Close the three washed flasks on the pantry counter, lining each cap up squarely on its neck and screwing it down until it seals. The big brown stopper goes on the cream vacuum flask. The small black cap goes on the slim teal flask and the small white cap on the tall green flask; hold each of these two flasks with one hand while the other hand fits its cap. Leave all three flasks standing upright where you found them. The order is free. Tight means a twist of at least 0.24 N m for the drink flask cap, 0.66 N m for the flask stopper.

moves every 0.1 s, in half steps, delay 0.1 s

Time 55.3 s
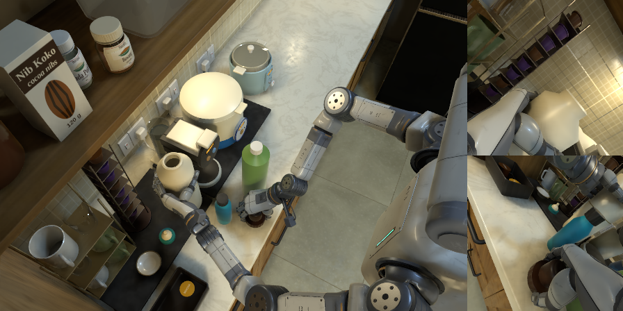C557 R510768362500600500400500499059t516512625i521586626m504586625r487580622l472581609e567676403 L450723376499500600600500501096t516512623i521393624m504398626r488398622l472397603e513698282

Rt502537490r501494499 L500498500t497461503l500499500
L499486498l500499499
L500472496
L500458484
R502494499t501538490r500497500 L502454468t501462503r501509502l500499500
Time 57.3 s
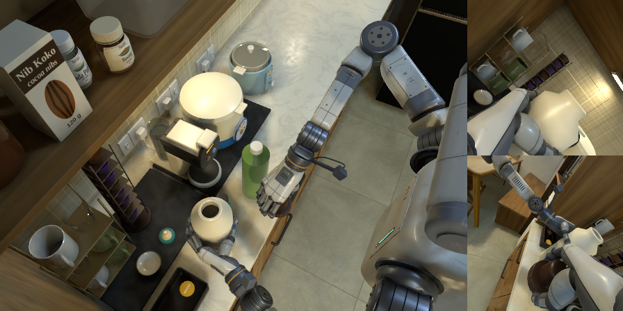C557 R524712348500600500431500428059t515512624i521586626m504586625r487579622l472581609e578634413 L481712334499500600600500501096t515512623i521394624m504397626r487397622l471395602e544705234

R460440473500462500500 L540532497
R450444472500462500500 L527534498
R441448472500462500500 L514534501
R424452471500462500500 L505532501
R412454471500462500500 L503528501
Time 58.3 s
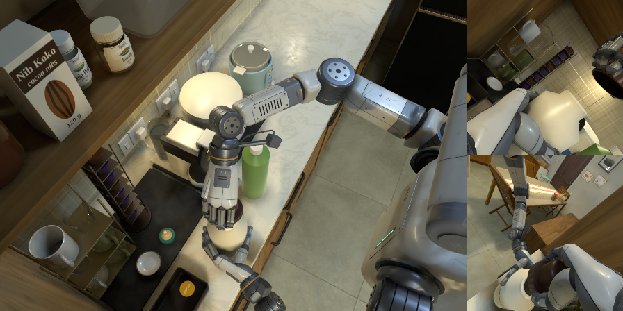C557 R491686333501600500489500401059t515512624i521585626m504586625r487579622l472581609e549640389 L489726334499499600600501501096t516514622i522392623m504398626r487397622l472396602e544704234

Lt499502499i499496497m500495498r500495499l500497498
Lt499505497i499495495m500492497r500492497l500495496
Lt500496501i499497498m500503500r500503500l500502501
Lt499491504i499506503m500511501r500511501l500511506
Li500502500m500511501r500510501l500508504
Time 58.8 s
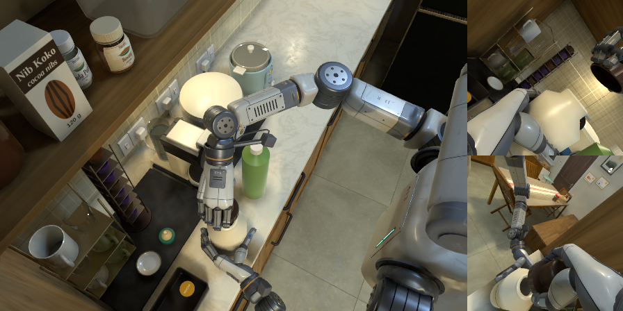C557 R489686333500600500491500400059t515512624i521585626m504586625r487579622l472581609e547640386 L489726334499499600600500501096t516521619i521386620m504394624r487394621l472395602e544704234

Lt499486506i500503501m500501501r500501501l500501501
Lt500470508i500507502m500502501r500497500l500497498
Lt500456507i500515504m500507501r500498500
Lt498456504i499518504m501514500r501508502l499501500
Lm501517501r501510502l499503502
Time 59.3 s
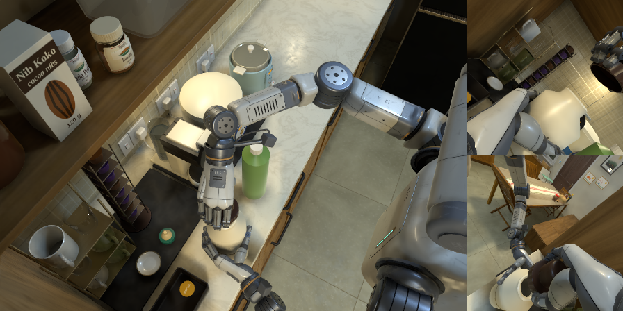C557 R489686333500600500490500400059t515512624i521585626m504586625r487579622l472581609e548640386 L489726334499500600600501501096t518510624i521393622m503394625r487394621l473397603e544704234

R498502501 Li500516504r501510502
R498528501 Lt495461503
R500560500 Ll500503501
R500564500
R500544500 Lt494462503i500517504m501518501l501501501
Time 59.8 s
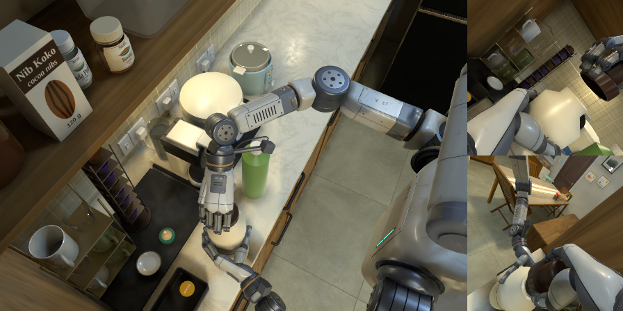C557 R489694333500600500490500400059t515512624i521585626m504586625r487579622l472581609e547643386 L489726334499500600600500501096t519510624i521393622m503394625r487395621l472399604e544704234

R500522500 Ll500496498
R500508500
Lt493462503l500499500
hold
Lt494463503i500518504r501511502
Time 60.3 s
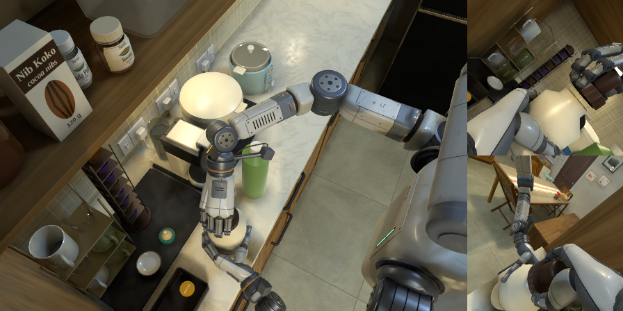C557 R489698333500600500490500400059t515512624i521585626m504586625r487579622l472581609e547647387 L489726334499499600600500501096t517510624i521393622m504394625r487395621l472396602e544704234

R499502503
R500504507500498500500
R499506510
R498506508
R500506507 Lt495464503
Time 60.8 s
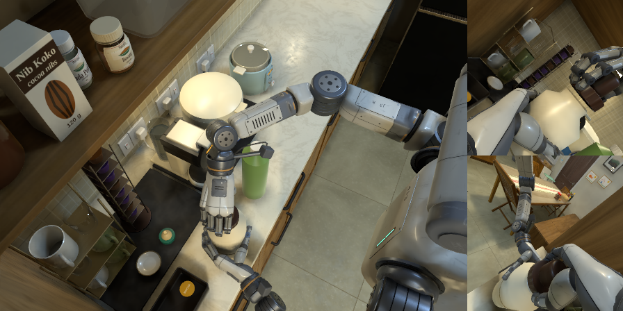C557 R489699335500600500491500400059t515512624i521585626m504586625r487579622l472581609e547648387 L489726334499499600600500501096t516510624i521393623m504394625r488395621l472396603e544704234

R500506504
R499508503
R497510502
R496508500e497498495 Lt496465503m501519500r501512502
R497504495
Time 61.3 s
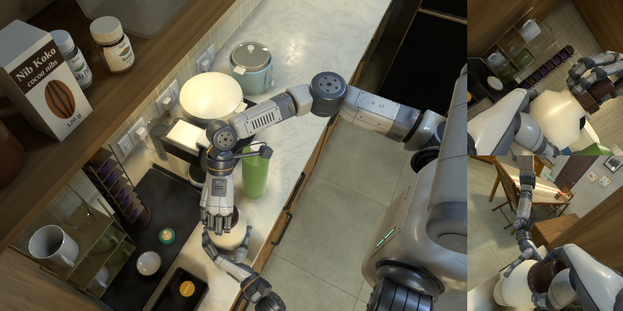C557 R489701336500600500491500400059t515512624i521585626m504586625r487579622l472581609e547649387 L489726334499499600600500501096t515510624i521393623m504395626r488395621l472396603e544704234

R501502495
R504500495
R505502501 Lt497466503m500518500
R503502505
R501502506
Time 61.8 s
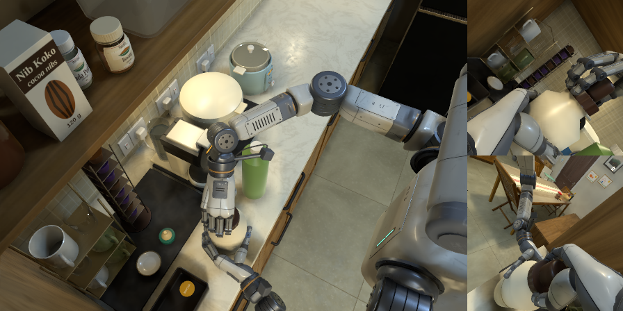C557 R489702335500600500491500400059t515512624i521585626m504586625r487579622l472581609e547648387 L489726334499499600600500501096t515511623i521394623m504395625r488395621l472396603e544704234

R499502505
R495502503
R493502500
hold
R501504497 Lt498466504i499517503m501517501r500512502
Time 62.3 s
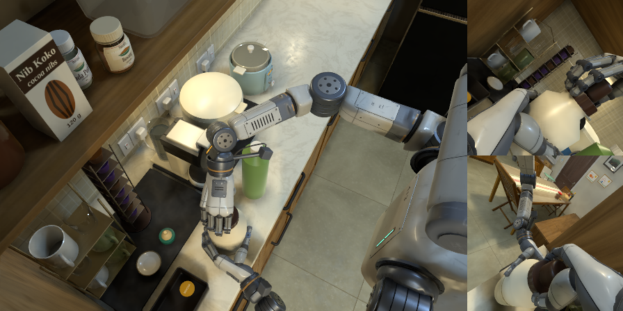C557 R489702336500600500491500400059t515512624i521586626m504586625r487579622l472581609e547649387 L489726334499499600600500501096t515511623i521394623m504396625r488396621l472396603e544704234

R502506499
R502510499
R500510500
R500510500
R500510500
